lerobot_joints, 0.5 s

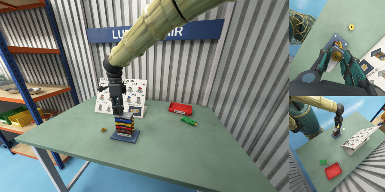R joints 160 -2 40 99 -12 -65 127, 600 125 172, -1 0 -100, 99 12 -1, 34. Torso joints 408. Base. Camera 143 -2 434, 93 -2 -38, -3 -100 0
{"j1.pos": 160.0, "j2.pos": -1.6, "j3.pos": 40.0, "j4.pos": 99.0, "j5.pos": -12.1, "j6.pos": -65.5, "j7.pos": 127.1, "grip.pos": 30, "t1.pos": 408.1, "forward.pos": 0.0, "left.pos": 0.0, "turn_left.pos": 0.0}

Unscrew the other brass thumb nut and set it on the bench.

{"j1.pos": 162.8, "j2.pos": -4.8, "j3.pos": 36.2, "j4.pos": 99.3, "j5.pos": -6.6, "j6.pos": -64.2, "j7.pos": 141.1, "grip.pos": 13, "t1.pos": 408.9, "forward.pos": 0.0, "left.pos": 0.0, "turn_left.pos": 0.0}
